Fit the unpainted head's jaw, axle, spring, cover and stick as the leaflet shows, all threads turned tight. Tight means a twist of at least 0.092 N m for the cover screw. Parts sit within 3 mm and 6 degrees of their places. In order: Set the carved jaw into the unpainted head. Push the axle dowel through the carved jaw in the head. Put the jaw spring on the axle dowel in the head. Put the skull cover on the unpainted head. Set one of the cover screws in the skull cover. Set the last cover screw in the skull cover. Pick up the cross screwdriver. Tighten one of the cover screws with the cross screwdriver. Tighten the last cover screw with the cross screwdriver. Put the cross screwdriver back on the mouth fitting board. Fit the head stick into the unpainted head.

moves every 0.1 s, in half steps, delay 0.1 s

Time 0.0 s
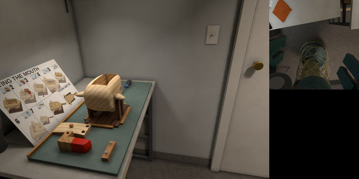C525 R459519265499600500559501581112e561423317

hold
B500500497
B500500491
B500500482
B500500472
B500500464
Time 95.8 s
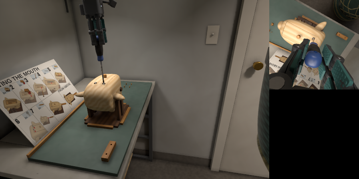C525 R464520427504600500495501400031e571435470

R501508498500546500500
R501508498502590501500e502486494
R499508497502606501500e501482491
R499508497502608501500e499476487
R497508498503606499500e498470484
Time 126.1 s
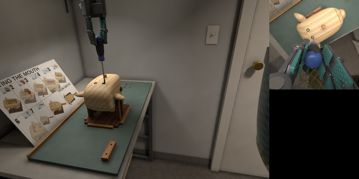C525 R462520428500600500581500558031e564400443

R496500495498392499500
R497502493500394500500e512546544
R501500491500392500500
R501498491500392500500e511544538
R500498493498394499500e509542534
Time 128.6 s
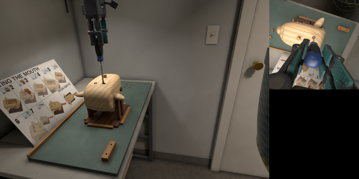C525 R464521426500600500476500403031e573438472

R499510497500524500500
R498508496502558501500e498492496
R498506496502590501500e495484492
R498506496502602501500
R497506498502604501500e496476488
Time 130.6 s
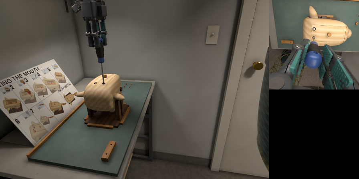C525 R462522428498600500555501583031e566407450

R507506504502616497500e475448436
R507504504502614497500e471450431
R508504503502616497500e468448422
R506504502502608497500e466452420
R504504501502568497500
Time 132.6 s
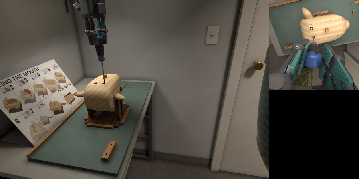C525 R462520427500600501558499582031e566406450

R498500492498394499500
R501500491498394499500e509542534
R503500492500392500500e510542533
R502500494500394500500e509540530
R503498495498394499500
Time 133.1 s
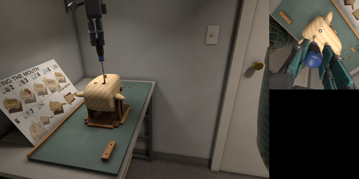C525 R462520426500600501460499592031e568418460

R503500495498394499500e508534524
R503500495498394499500
R504500498500394500500e507534522
R504498498500396500500
R506500499500396500500e508534520
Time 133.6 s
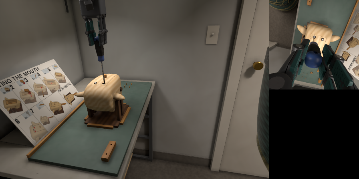C525 R463520425500600501401500515031e570427466

R504498498498398499500
R504500501498398499500
R502498501500398500500e507526514
R502500501500400500500
R502500501500400500500e506526513
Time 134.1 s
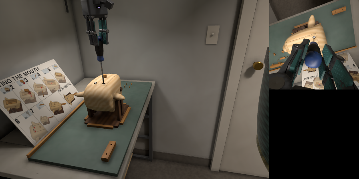C525 R464520426499600501432500427031e572435470

R502498501500428500500
R500500500500468500500
hold
hold
R501504498500506500500
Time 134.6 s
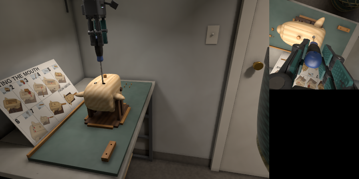C525 R464521426499600500478500402031e573439472

R503510499498510499500
R502512501498514499500
R498510499500522500500
R498506496502552501500e498494496
R499506494502584501500
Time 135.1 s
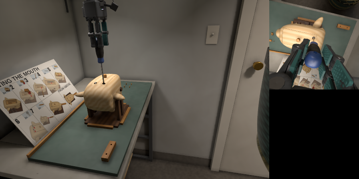C525 R464522426500600499467499406031e573439472

R498506496502600501500e495480490
R497506498502604501500
R497506498500604500500e493474486
R496506499503606499500e489474483
R496506499503608499500
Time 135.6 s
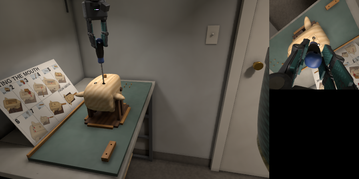C525 R464522426499600499406499466031e572433469

R497506501501608498500e489470481
R498506503501608498500
R498506503501608498500e486466477
R498506503502606497500
R498506503502606497500e486466474
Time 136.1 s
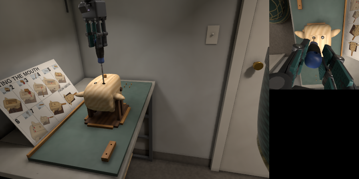C525 R462522426499600499422499562031e570425464

R499506504501608498500
R501506506501606498500e490464472
R502506504501572498500
R502506501502528497500
hold
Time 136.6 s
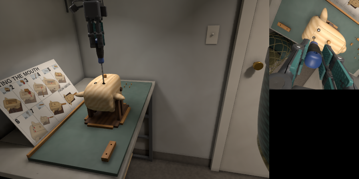C525 R462522427499600499500501600031e568416458

hold
R501506503501534498500
R499506504501566498500e488476478
R499506504501576498500
R501506503503574499500e488470471
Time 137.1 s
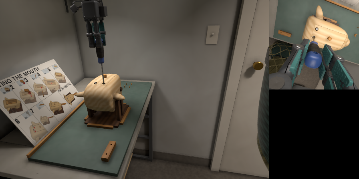C525 R462523427499600499526501596031e567413455

R502504501503548499500
R502504501
hold
hold
R500502500501494498500
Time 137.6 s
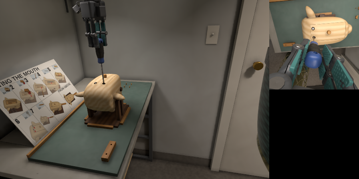C525 R462523428500600499557501582031e566409452

R500498500503486499500
R500486500503488499500
R501474498
R501466496
R499468494500492500500
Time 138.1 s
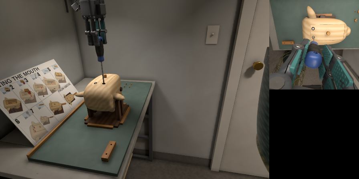C525 R462520428500600500551500586031e567408452

R491474496498454499500e505518518
R482480498498412499500e499540531
R480488501500394500500e496544531
R481492500500392500500e493544529
R483494493500394500500e491542525
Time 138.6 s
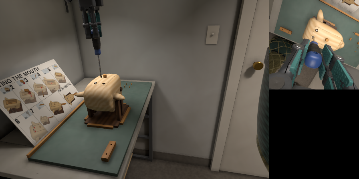C525 R459513427500600500498500600031e568413456

R483496493500396500500e490538522
R486498496498396499500e491536521
R487500498498398499500e492534519
R489502498497398501500e495534518
R491500499499396502500e496532517
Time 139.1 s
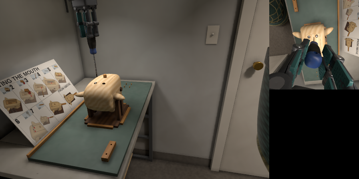C525 R455513427501600500415500553031e565424462

R497498498500396500500e499532516
R504498498500398500500
R507498500498396499500e510528518
R511500502498396499500
R508500503500422500500
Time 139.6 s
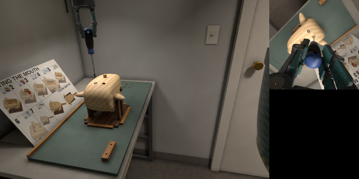C525 R455513427500600500410500457031e565432467

R503500499500462500500
hold
hold
hold
R499510502500468500500e499518509
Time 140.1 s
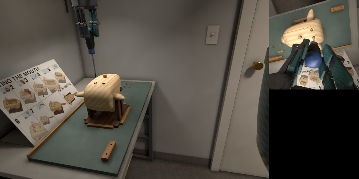C525 R455513427500600500430500428031e566434468

R497522505500436500500e497530512
R494526506499432502500e497530512
R495524504499442502500e496526509
R497518501502468501500
R501512498
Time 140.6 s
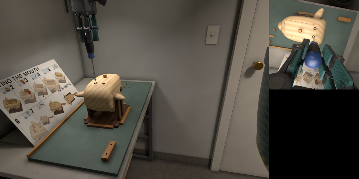C525 R454518428500600500470500405031e566441471

R499508497500504500500
R499508497500506500500
R501506498
hold
R500506500
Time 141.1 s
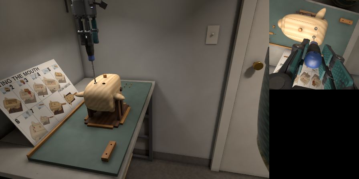C525 R454520428499600501471501404031e565441470

R500506500498502499500
R498506499498508499500
R499506497500544500500
R499506497500584500500e497486493
R498506499500602500500
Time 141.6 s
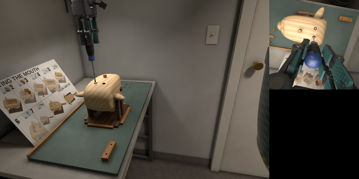C525 R454520428499600501458500409031e565440470

R498506499500608500500e493480488
R497506498500608500500
R497506498501606498500
R497506498501606498500e489474483
R497506501501606498500
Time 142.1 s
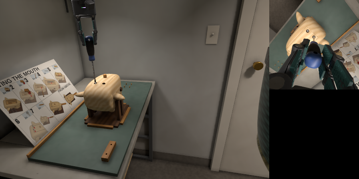C525 R454520428499600500401499484031e564433466

R496506502501606498500e490474482
R498506503500606500500
R498506503501606498500e492470480
R498506503501610498500
R499506504501612498500e489464473
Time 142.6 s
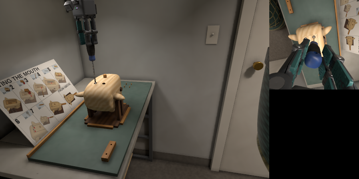C525 R453520428499600500433500574031e562426462

R501506506501612498500
R501506506501610498500e489464469
R502506504502610497500e488464468
R502506504504612498500
R504506505504614498500e485454457
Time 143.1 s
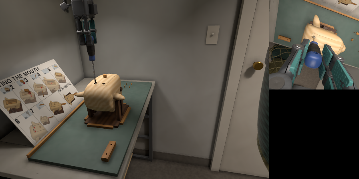C525 R452520430499600499530501595031e561416455

R505506503504612498500
R507506504504612498500e482450447
R507506504502616497500e478450443
R507506504502618497500e474448433
R506506502503616495500e470448425
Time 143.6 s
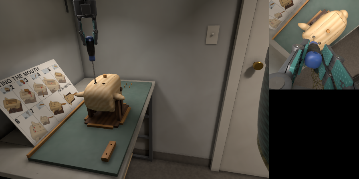C525 R453520431498600498598502520031e558404444

R506506502505586496500
R504504501503540495500
R503504502502512497500
hold
hold
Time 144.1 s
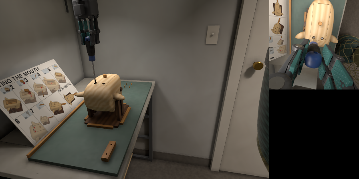C525 R454520430499600500592501460031e555396432

hold
R500496500
R500486500502492497500e504502505
R500486500501454498500e512518529
R497494501498416499500e515534550
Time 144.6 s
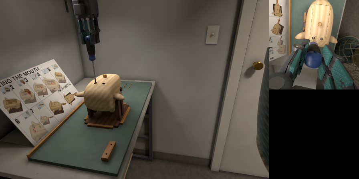C525 R454519431500600500593500462031e555396433

R496500499498396499500e517544559
R494502498500392500500e515548558
R493500496500392500500
R497498493500394500500e513546546
R497498493500396500500
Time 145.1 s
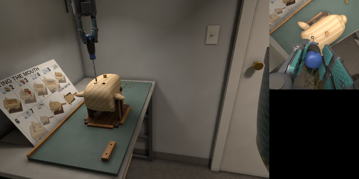C525 R453519431500600501586499552031e559406446

R497500493498394499500e510544540
R497500493497394501500
R499502494497392501500e510544535
R500500493500392500500
R502498494500394500500e507540529
